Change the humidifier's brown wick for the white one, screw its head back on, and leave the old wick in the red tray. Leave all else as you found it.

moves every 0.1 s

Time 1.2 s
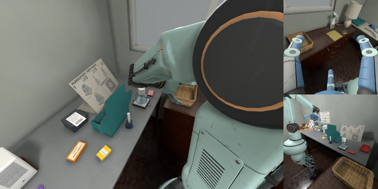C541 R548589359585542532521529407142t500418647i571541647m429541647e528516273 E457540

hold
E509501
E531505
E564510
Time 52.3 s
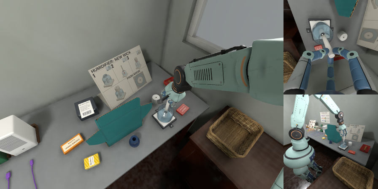C551 R534633346496594534489466593013t500486646i513507647m486508646e549522256 E517550

R500514500i488495494m511495495
R500514499
R500516500
R500518500
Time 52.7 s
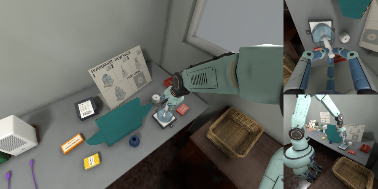C551 R534640346496594534489466593013t500486646i512507647m486508646e548523260 E517550

R500520500
R500519500
R500515500
R500510500
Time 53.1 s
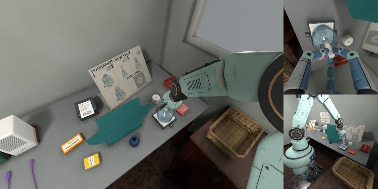C551 R534648346496594534489466593013t500487646i512507647m486508646e548526265 E517550

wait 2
Rt500506497i491496495m508496496
R500500500t500502499i497498499m503499499
Rt500499500i501500500m499500500
Rt500497500i503501500m497501500
Rt500496500i503502500m497502500
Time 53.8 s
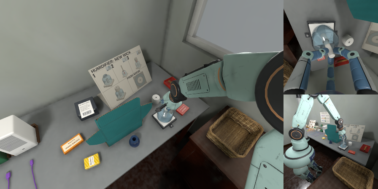C551 R534648346496594534489466593016t500485646i514508647m484509647e548527265 E517550

hold
R500498500t500494500i505503500m496503500
R500490500t500483500i515508500m486508500
R499481500500498500500t500474500i523513500m478512500
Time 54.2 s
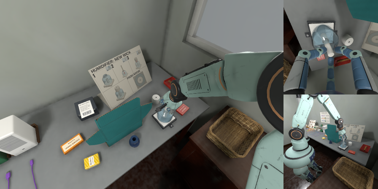C551 R534648346496594534489466593027t500479646i518511647m480512647e548526264 E517550

R498481504499491497500t500479500m483510500
R498485508499482494500
R496490514498471490500
R495494519497461487500
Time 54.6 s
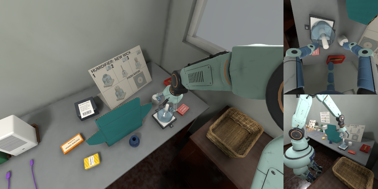C551 R533640349496595531462470587074t500455647i539523647m461523647e548525263 E517550

R494497521496456487500
R493499521496454487500
R493501521496453488500
R494502521496453489500
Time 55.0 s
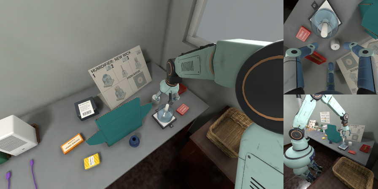C551 R530639358497597523411487543075t500455647i540523647m461523647e546531272 E517550

R494503521496452489500
R493505521496452490500
R493507521496452492500
R493508521496452493500
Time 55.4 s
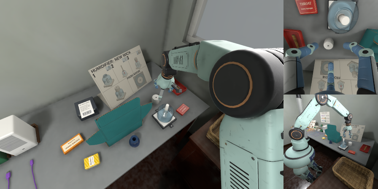C551 R527641365498599515402501482075t500455647i540523647m461523647e543540281 E517550

R494510520496453494500
R493513520495453495500
R493517521495452496500
R494521521496453497500
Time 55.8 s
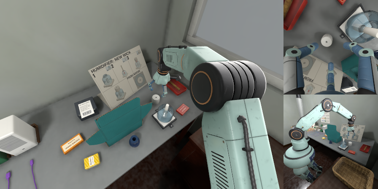C551 R524647375499600505446504416075t500455647i540523647m461523647e540554292 E517550

R495527518496459499500
R496531514497467499500
R498529508499481500500
R499522503500492500500
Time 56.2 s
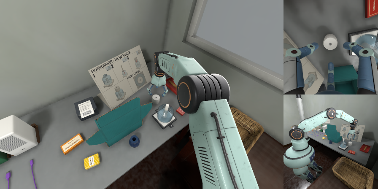C551 R522658381500600500490500401075t500455647i540523647m461523647e538569300 E517550

R500512501
R500504500
hold
hold
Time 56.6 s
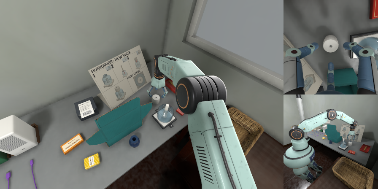C551 R522662381500600500494500400075t500455647i540523647m461523647e538570301 E517550

hold
hold
hold
R500510500
R500521501
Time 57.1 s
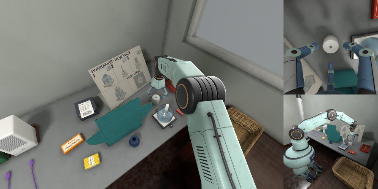C551 R522665381500600500493500400075t500455647i540523647m461523647e538571301 E517550

R501528501
R501528501
R500524500
R500517500
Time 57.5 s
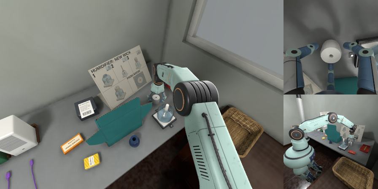C551 R522676381500600500493500400075t500455647i540523647m461523647e538578303 E517550

R500509500
R500503500
hold
hold
Rt500505500i495497500m504497500
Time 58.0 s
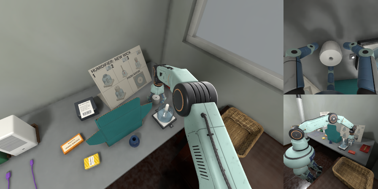C551 R522678381500600500493500400075t500455647i540523647m461523647e537579304 E517550

hold
Rt500505500m504497500
Rt500505500i495497500m505497500
Rt500505500i495497500
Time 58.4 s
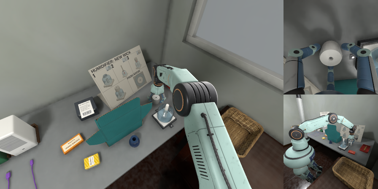C551 R522678381500600500493500400063t500461647i535520647m466520647e537579304 E517550

Rt500505500i495497500m505498500
Rt500505500i495497500m505497500
Rt500505500i495497500m505497500
Rt500506498i491495497m508495497
Rt500518493i476486489m523487490
R500500500t500529487i464479478m536479479
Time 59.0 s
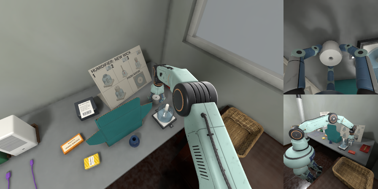C551 R522678381500600500493500400051t500467646i529516647m470517646e538579304 E517550

Rt500532485i461478475m539478476
R500498500
R500489500
R500478500t500530486
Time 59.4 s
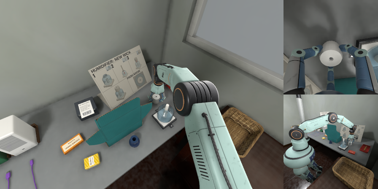C551 R522674381500600500493500400050t500468646i529516646m470517646e538578303 E517550

R501465497
R502456493
R504449487
R507449480
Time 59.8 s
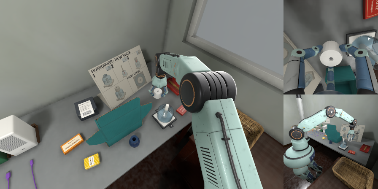C551 R524655377500600501493501400050t500468646i529516646m470517646e539564298 E517550

R510452471
R512458464499499500500
R514465458
R515472454499499500500
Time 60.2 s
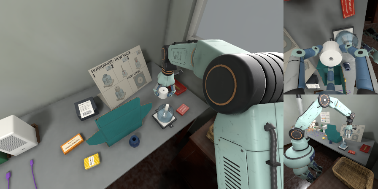C551 R529638361500600501494501400050t500468646i529516646m470517646e543543284 E517550

R514483455
R513493461
R509503474
R505508486499499500500
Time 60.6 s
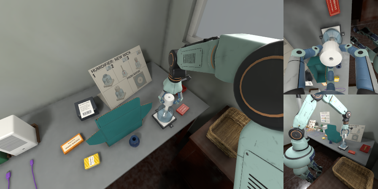C551 R534636347499600501495501400050t500468646i529516646m470517646e547531272 E517550

hold
R500502499
hold
Rm539479476
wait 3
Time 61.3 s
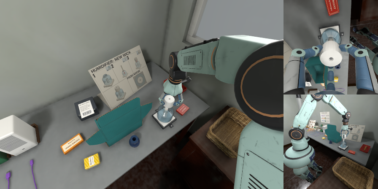C551 R534637346499600500496500400050t500468646i529516646m470517646e547531272 E517550

R500508500
R500516500500500499500
R500519501
R500518501
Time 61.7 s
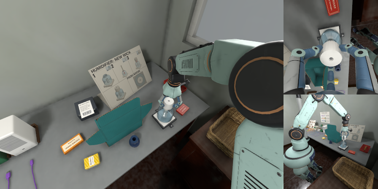C551 R534641346500600500496500400050t500468646i529516646m470517646e546533274 E517550

R500514500
R500508499
R500505499
R500505500
